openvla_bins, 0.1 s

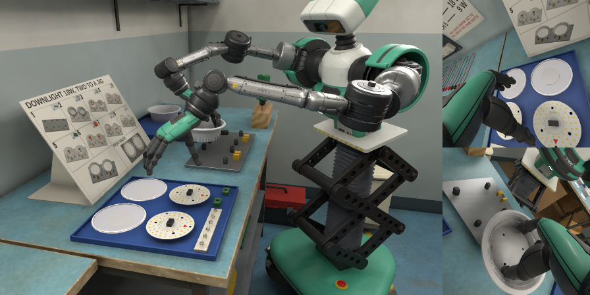R -77 -71 1136, -2 95 31, 98 -4 18, 83, tips 18 12 126, 22 111 122, 4 110 125, -10 40 66, -21 39 59. L -114 40 806, 0 93 36, 97 -10 24, 96, tips 15 12 123, 21 -106 124, 4 -106 125, -13 -107 122, -28 -104 102. Base. Camera 1229, 0 -93 -36

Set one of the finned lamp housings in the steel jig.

133 130 123 128 141 133 255 128 128 128 128 128 128 128 128 128 128 128 128 128 128 128 128 128 128 128 128 128 255 128 128 128 128 128 128 128 128 128 128 128 128 128 128 128 128 128 128
